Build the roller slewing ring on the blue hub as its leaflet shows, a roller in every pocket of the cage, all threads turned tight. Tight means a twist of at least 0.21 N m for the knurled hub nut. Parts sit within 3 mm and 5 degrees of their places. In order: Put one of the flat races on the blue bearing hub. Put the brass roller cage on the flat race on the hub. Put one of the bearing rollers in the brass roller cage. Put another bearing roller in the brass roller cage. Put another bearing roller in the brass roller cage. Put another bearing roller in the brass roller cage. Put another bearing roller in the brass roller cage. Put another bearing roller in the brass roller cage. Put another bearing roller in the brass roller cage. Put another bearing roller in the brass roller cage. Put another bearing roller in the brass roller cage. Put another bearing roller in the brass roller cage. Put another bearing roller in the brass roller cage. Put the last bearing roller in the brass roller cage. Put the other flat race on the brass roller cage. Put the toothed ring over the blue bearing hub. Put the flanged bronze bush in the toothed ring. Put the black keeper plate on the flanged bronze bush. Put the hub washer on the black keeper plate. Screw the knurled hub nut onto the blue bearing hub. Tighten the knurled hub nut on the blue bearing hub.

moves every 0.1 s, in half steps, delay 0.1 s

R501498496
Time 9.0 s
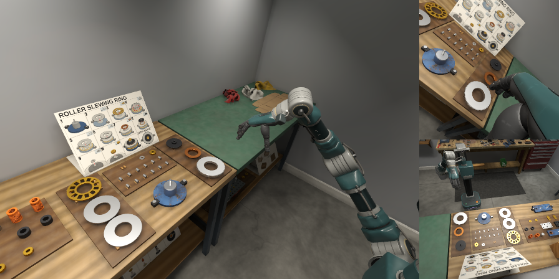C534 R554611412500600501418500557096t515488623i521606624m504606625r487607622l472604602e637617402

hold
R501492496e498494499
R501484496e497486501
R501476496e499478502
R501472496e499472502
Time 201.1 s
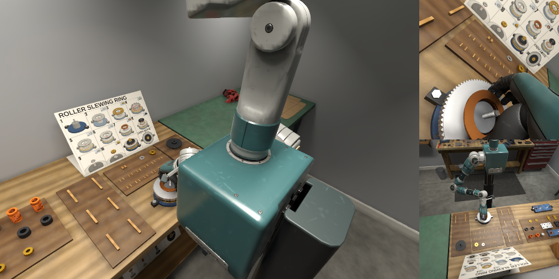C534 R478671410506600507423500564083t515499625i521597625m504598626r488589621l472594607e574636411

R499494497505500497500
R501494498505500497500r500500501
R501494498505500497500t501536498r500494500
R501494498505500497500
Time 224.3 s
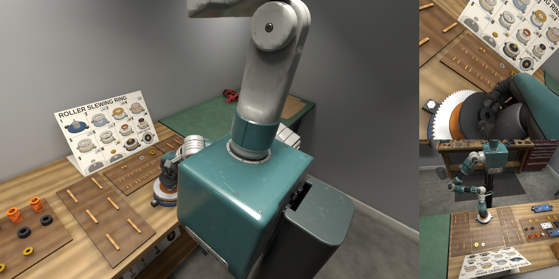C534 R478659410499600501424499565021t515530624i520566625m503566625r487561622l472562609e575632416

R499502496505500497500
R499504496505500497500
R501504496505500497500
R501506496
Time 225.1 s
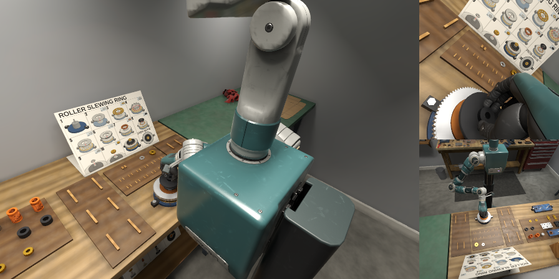C534 R478663409501600504424498564021t515530624i520566625m503566625r487561622l472562609e575634414

R501526496e511498499
R501522498
R501518498
hold
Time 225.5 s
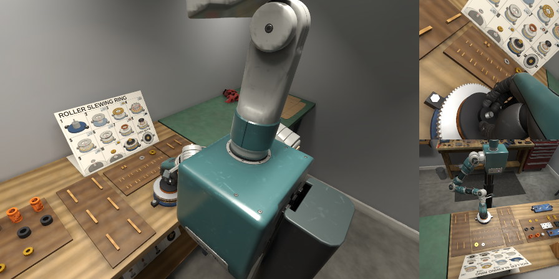C534 R478668410501600504424498564021t513530623i522565625m503567625r487561622l472562609e576634413

Rt504529488i499483494m502487494
hold
R501500498t504528489i498484495
hold
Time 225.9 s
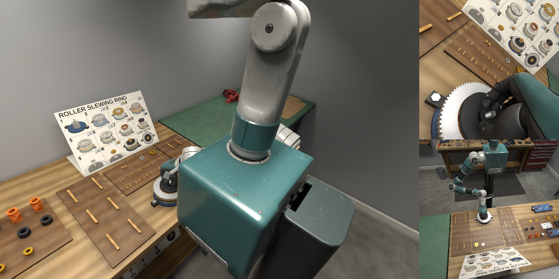C534 R478669409501600504424498564021t513530623i523564625m504567625r487561622l472562609e576634413

R501500498t503522492i498488496m500490496
Rt501508498i500495499m500496499
Rt500499500i501500500m500501500r500501500
Rt500499500i501501500r500502500l500502500
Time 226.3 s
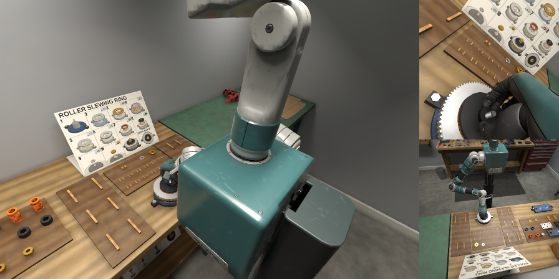C534 R478669410501600504424498564023t513528624i522565625m504567625r487561622l472562609e576634413

Rt500499500i501502500m500502500r500503500l500503500
Rt500499500i500502500m500502500r500503500l500504500
Rt500494500i500506500m500506500r500507500l500507500
Rt502488500i499512500m500509500r500513500l500513500
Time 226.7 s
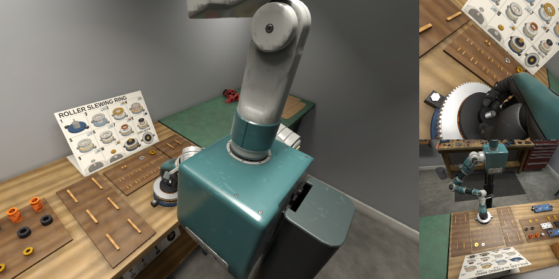C534 R478669410501600504424498564027t513527624i523567625m504570625r487564622l472566609e576634413

Rt502487501i499513500m500506500r500510500l500512500
Rt503489501i498510500r500507500
Ri499501500
Rt502495500i500497500
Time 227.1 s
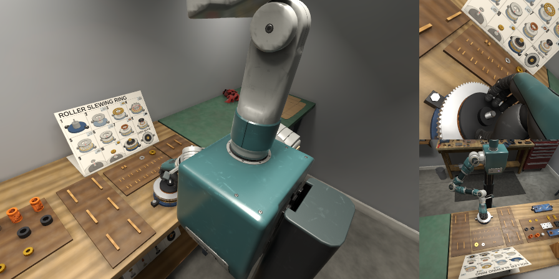C534 R478669410501600504424498564048t515515624i521580625m504577626r487576622l472578609e576634413

R499498496i500496500
R499478496t501498500
R499456496t500501500
R499444497t499504500
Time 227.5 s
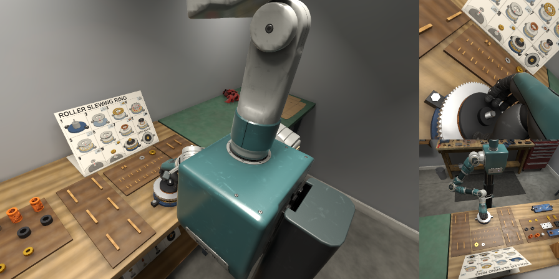C534 R478666409501600504424498564050t516512624i521577625m504577626r487576622l472578609e575633414

R501450498t499505500
R501468498
hold
hold
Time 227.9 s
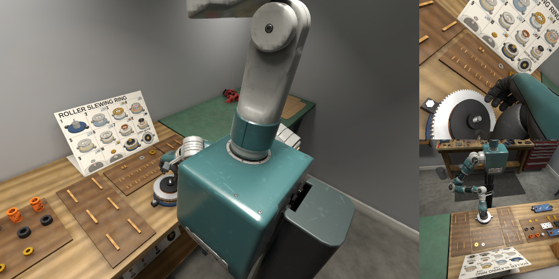C534 R478658410501600504424498564045t515516624i521577625m504577626r487576622l472578609e573633416

hold
hold
hold
R499500496
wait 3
Ri500501500m500499499
Rt500494501i499509501m500489495r500495498l501499500
Rt500483501i497518501m501475479r501480487l503485497
Rt500476500i495522500m502469460r502464464l505468484
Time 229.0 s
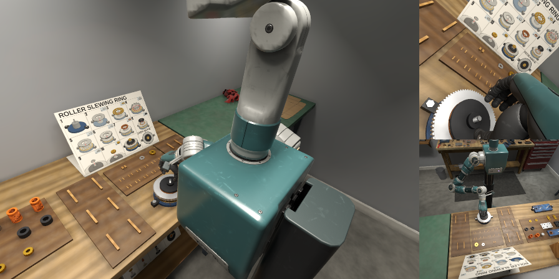C534 R478658409501600504424498564047t515514625i521582626m504570622r487573621l473578609e573633416

Rt500477497i495520497m502480461r502470455l506463463
Rt500486497m501491474r502486459l504476456
Rm501499488r501498478l502492470
Rm500499494
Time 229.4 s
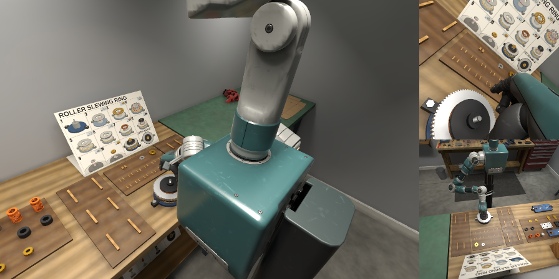C534 R478658409501600504424498564069t515489623i515602625m506544580r490540571l479538568e573633416

Rm500500496r500500498
Rr500500499l500500498
hold
Rl500500498
hold
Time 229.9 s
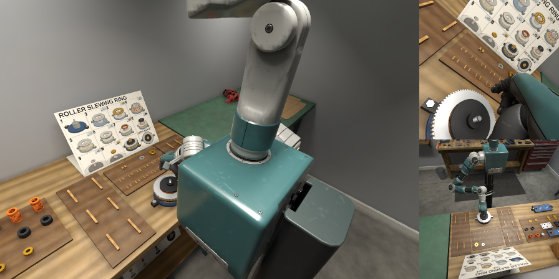C534 R478658409501600504424498564070t515488623i515603625m506543575r490540566l479539560e573633416

hold
Rl500501499
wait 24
R485506514500496500500t500508502i500497501
R468514534500490500500t500514502i500492501
R453522554498484499500t500515500i500488501
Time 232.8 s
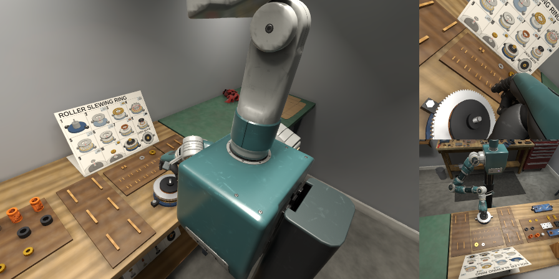C534 R476659412501600504422498563067t515491624i515602625m506543575r490540566l478539560e572632417

R443526566497480501500t500512495i500490500
R439528573499478502500t500510489e476482524
R439528573499478502500t501512484i500494491
R439528573499478502500t501510487i500490484
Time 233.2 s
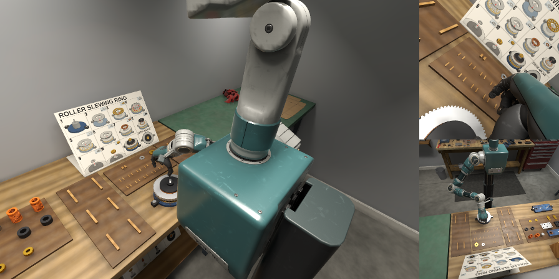C534 R464665426501600503414499551043t515509617i515590626m506543575r490540566l478539560e566629421

R439528573499478502500t501508492i501490483
R439528573499480502500t500503497i501491489
R439528573499480502500t500503499i501497496
R437528572499478502500i501497499
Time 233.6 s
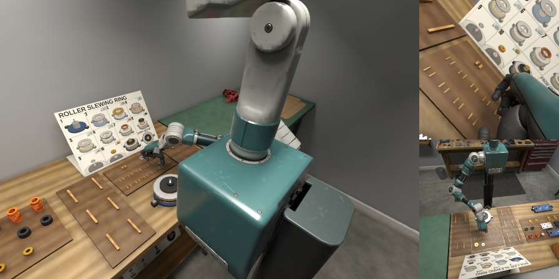C534 R451671441500600502407499538027t517518607i516576608m506543575r490540566l478539560e555628425

R437528572499478502500t500502499i500498499m500500499r500500499
R439528573500478500500t500507498i501493498m500500497r500500498l500500498
R443528568500480500500t500500499i500499500m500500499r500501500l501500500
R458530547499486502500t501505499i501494499m500500499r500501499l501500499
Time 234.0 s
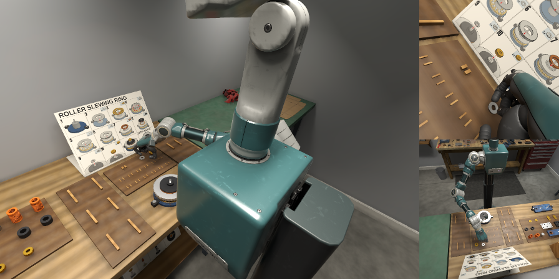C534 R439677457500600501403500523020t516523605i517571606m506543573r490540565l478539559e538624426

R478530524499492502500t500497501i499502501m500500502r500500501l500500501
R494520506
hold
R501500496502500501500
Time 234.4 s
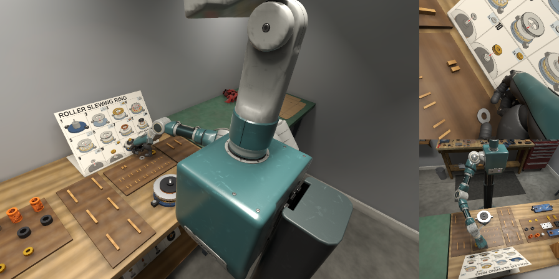C534 R434682462499600500402499517022t517521606i517572607m506543574r490540566l478539559e533624425

hold
hold
R501508498
R501518496
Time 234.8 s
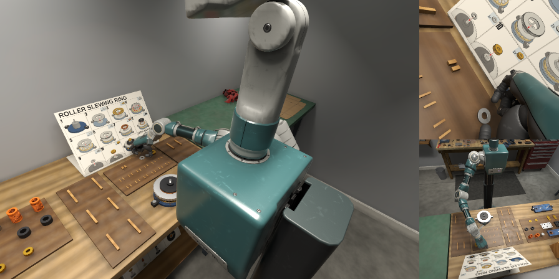C534 R434682463499600501402499517023t517520606i517573607m506543574r490540566l478539560e533624425

R501522496
R501518496
hold
hold
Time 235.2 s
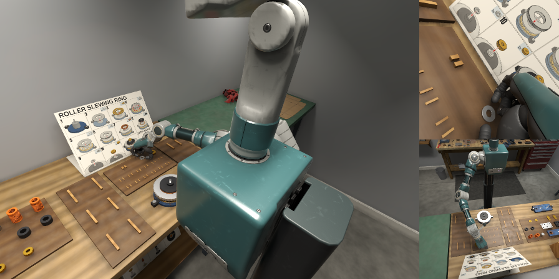C534 R434687462499600501402499517023t517520606i517573607m506543574r490540566l478539560e532625424

hold
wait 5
R501500496
hold
hold
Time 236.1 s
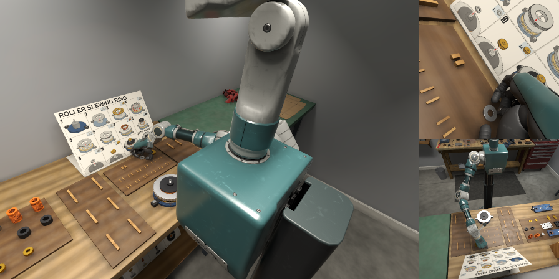C534 R434687462499600501402499517023t517520606i517573607m506543574r490540566l478539560e532625424

hold
R501496498t501505500i501495500
R501494498
hold
R501496496t500502500i500496500
Rt500502500i500496500
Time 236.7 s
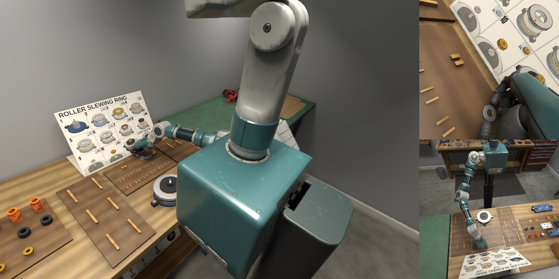C534 R434686463499600501402499517016t517525606i518568607m506543574r490540566l478539560e532625424

Ri500496500
Rt500503500i500495500
Rt500503500
Rt500504500i500495500
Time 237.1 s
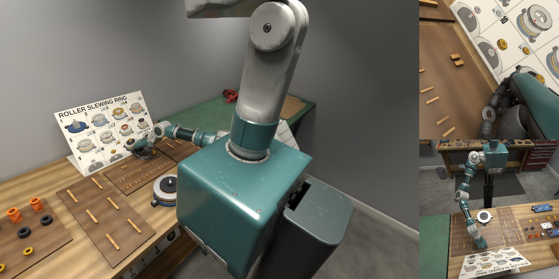C534 R434686463499600501402499517012t517527606i518564608m506543574r490540566l478539560e532625424

Rt500501499i500498499m500500499
Rt501503498i501496498m500500497r500500497l501500498
hold
Rt500505498i501495498m500500497r500500497l501500497
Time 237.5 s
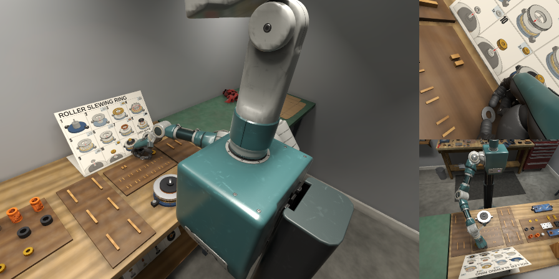C534 R434686463499600501402499517011t518528607i518564608m506543572r490540564l479539558e532625424

Rm500500497r500500497
Rm500500497r500500497l500500498
Rm500500497r500500497l500500498
R499496496
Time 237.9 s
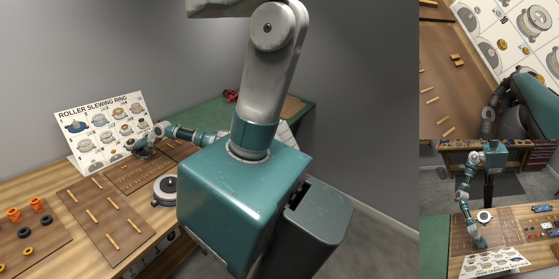C534 R434686463499600501402499517011t518528607i518564608m506543568r490540561l479539555e532625424

R499486496t500504498m500500497r500501498l500501498
R504472493
R524464470
R547464444m500501498r499501499l500501498
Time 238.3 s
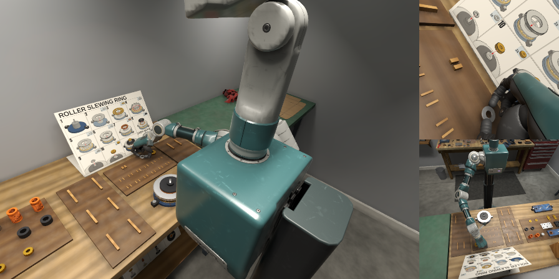C534 R436682460499600501402499517011t518528607i518564608m506543566r490541559l479540554e536625425

R564466426
R568466419e591498506
R569466415r500501499
R570466413
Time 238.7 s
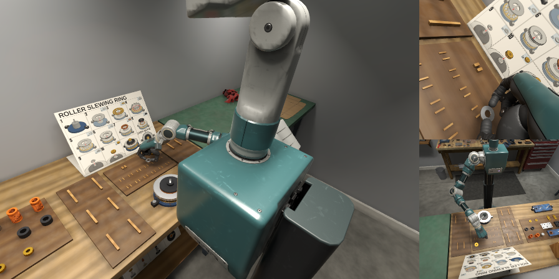C534 R450675445499600501402499518011t518528607i518564608m506544564r490542558l478541552e555625426

R570466413
R570468413
R569468415
R569466415
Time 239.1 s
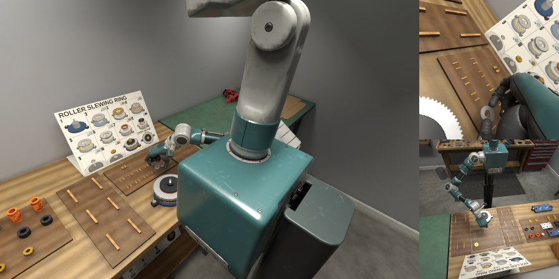C534 R464668427499600501402498518011t518528607i518564608m506544564r490542557l478541552e571623425

R569466415
R566472420
R547488439
R529506463
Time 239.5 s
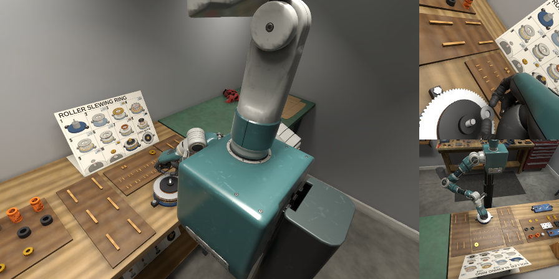C534 R477663412498600501402498518011t518528607i518564608m506544564r490542557l478541552e583619423

R512510483
R502506492
hold
hold
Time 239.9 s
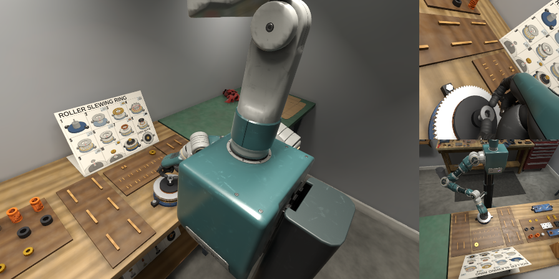C534 R478664410499600500402499518011t518528607i518564608m506544564r490542557l478541552e584619422

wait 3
R501500498
R501500498502500501500
hold
hold
R499500497497500501500
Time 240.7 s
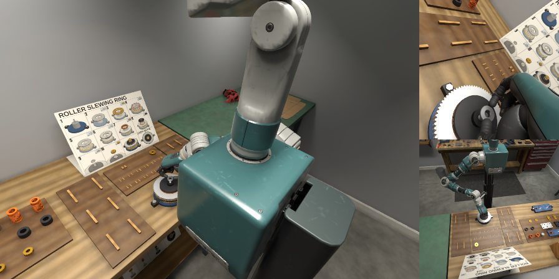C534 R478665410499600501402498518011t518528607i518564608m506544564r490542557l478541552e584619422

R498502499495500503500
R499504502493500502500
R501504503
R501504503496500501500
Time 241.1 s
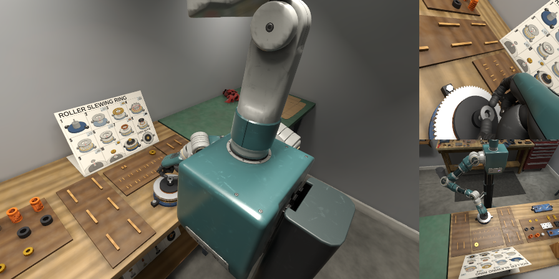C534 R478665411498600497402498518011t518528607i518564608m506544564r490542557l478541552e585618422

R500506500
R501512498497500501500
R499516496
R499520497
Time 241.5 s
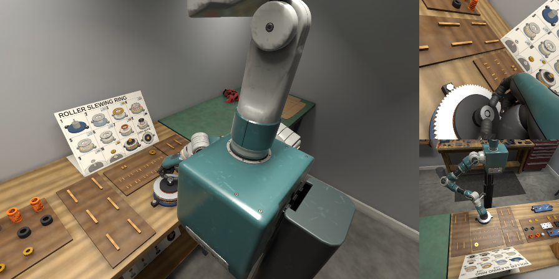C534 R478668411497600495402498518011t518528607i518564608m506544564r490542557l478541552e586618422

R501520498
R501514496
hold
hold
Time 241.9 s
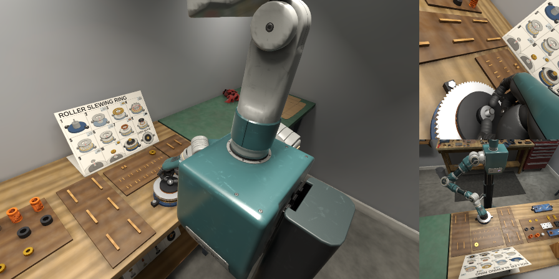C534 R478671411497600495402498518011t518528607i518564608m506544564r490542557l478541552e586619421

Rt500502499i501495498
Rt500501500i500498500
Rt500499500i500501500
Rt500498500i500502500
Rt500497500i500503500
Rt500497500i500504500m500500501
Rt499494500i499507500m500499505r500500503l501498502
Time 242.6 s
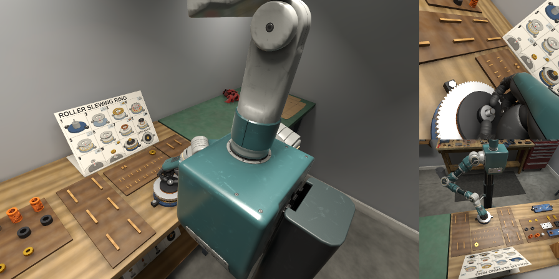C534 R478671411497600495402498518015t518526607i518567609m506544564r490542557l478541552e586620421

Rt499496500i499506499m500500506r500499504l501498503
Rm500500506r500499503l500498506
Rm500500505r500500502
R499496497m500500504r500500502
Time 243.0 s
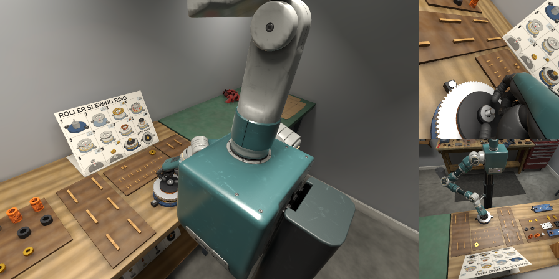C534 R478671411497600495402498518022t517522607i517573608m506544571r490541561l478539557e586620421

R499478497l501500502
R501458498r500500502l501500502
R501450498r500500502
R501456498r500500502
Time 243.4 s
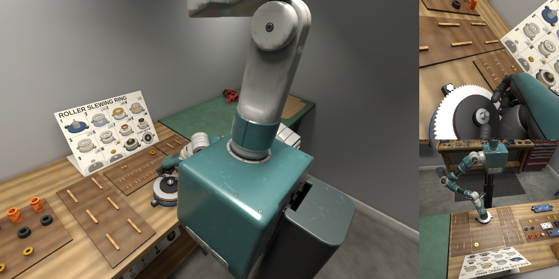C534 R478664411497600495402498518022t517521607i517573608m506544574r490541564l479539559e586617423

R499472496
Rr500499501
Rr500499501
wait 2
Rt500498504i500503506m500499505
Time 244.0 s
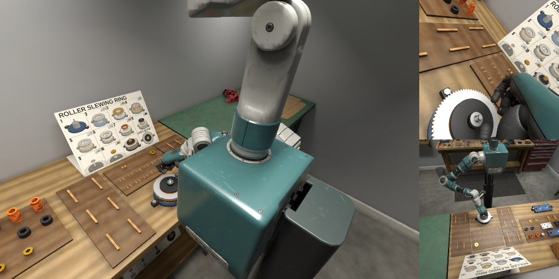C534 R478661411497600495402498518022t517522607i517573608m506544574r490540566l479539560e585616424

Rt501490513i501513515m499504523
Rt501478517i503525517m499528544
Rt500471512i504527510m500552544
Rt500476504i505515503m501553528
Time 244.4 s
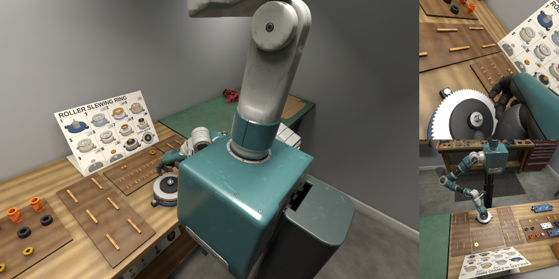C534 R478661411497600495402498518067t517501624i519598625m505567617r490540566l479539560e585616424

Rt498487499i505507499m501538508
Ri503503499m501518500
hold
hold
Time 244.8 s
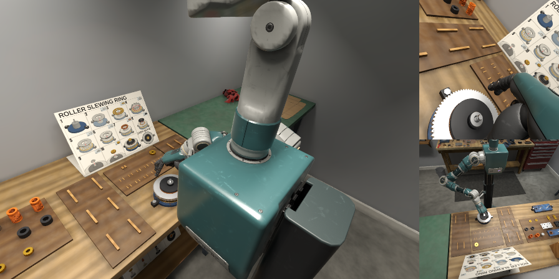C534 R478661411497600495402498518096t516488623i523603625m506606625r490540566l479539560e585616424

Rm500501500
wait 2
R488504517502498501500t499506501i501499500m500497500
R476508541502494501500t499512501i501493500m500492500
R465514564501492498500t500515501i500490500m500488500
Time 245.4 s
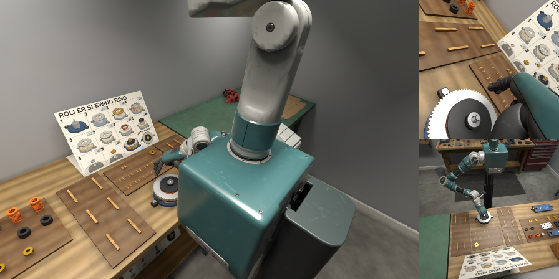C534 R476662415497600496401497516093t515494624i524600626m506603625r490540566l479539560e583616425

R456518578503490499500t500513500m500488500
R452518583502490501500t500512500i500491499m500488500
R454518584502490501500t500513500i500489500m500488500
R456518585503490499500t500507500i500488500m500488500
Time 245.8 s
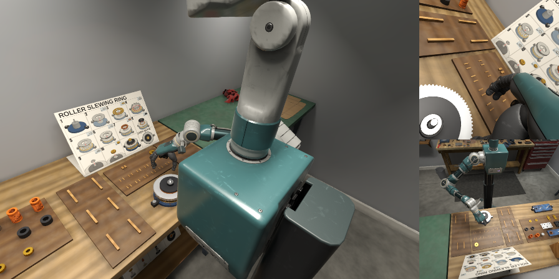C534 R467666432498600496400498509062t515510624i524587625m506587625r490540566l479539560e574618427

R454518584504490499500t500505500i500494500m500490500
R454518584504490501500t500503500i500495500m500495500
R454518584504490501500t500502500i500498500m500499500
R454518586504490499500t501514498i500492499m500494499r500500498l500501498
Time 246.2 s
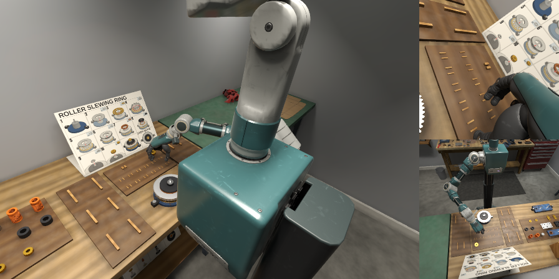C534 R457670451499600498400499501048t515516624i523579626m506579625r490540566l479539560e561620430

R454518584504488499500t500501500i500499500m500499500r500500501l500501500
R454520584503488499500t501512498i500493499m500493499r500500499l500500499
R458520579504490499500t499494501i500502501m500502501r500500501l500500501
R470524555i500502500
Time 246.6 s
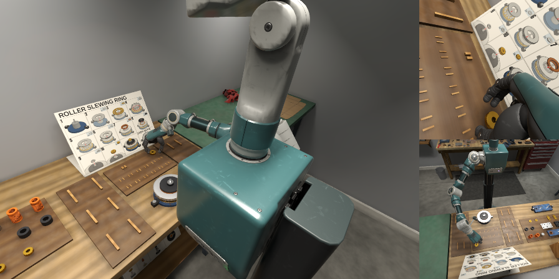C534 R448674469500600499400500493035t516524623i523574625m506574625r490540565l479539559e541619430

R486526529502498501500
R497518510502498501500
hold
hold
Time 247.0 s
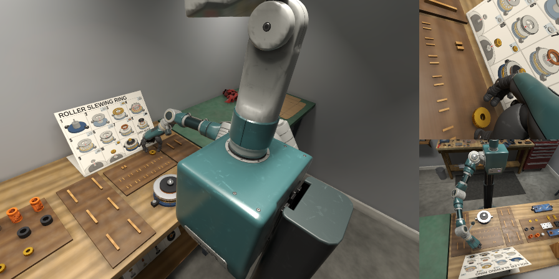C534 R445678473499600500400499491046t515517625i524577625m506577626r490540566l478539560e535618429

hold
R503508497
R503516497
R501518496
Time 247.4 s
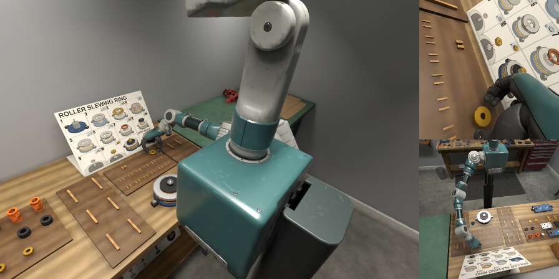C534 R446680473500600500400500491046t515517625i524577625m506577626r490540566l478539560e535619429

R499514496
R501510496
hold
hold
